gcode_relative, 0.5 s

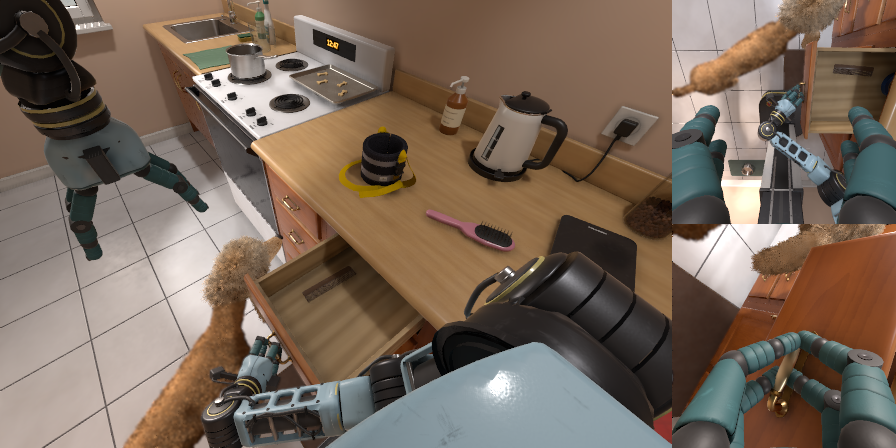R 393 -63 44, 52 -55 -65, 43 -49 76, 0, tips 19 7 124, 19 18 129, -19 3 127, -19 -6 127. L 471 -1 494, 0 0 -100, 0 -100 0, 112, tips 19 66 131, 19 -66 131, -19 -66 131, -19 66 131. Camera 110 -41 768, 53 -41 -74, -61 -79 0

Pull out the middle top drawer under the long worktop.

T1 G91 G1 X-0.4 Y1.1 Z-0.2 A0.0 B0.0 C0.0 S47.9
T1 M100 (thumb) 0.0 -38.3 7.4
T1 M100 (index) 0.0 34.0 9.4
T1 M100 (middle) 0.0 46.7 12.4
T1 M100 (ring) 0.0 -44.2 11.8
T2 G91 G1 X-0.1 Y0.4 Z0.0
